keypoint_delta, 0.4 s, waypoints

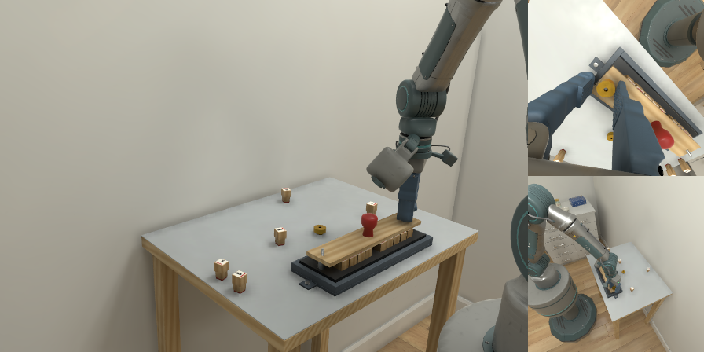R 310 430 975, 0 100 0, -39 0 -92, 35. Camera 494, 1 34 94, 100 -2 0

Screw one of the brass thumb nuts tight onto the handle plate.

R514500501453501497550500502
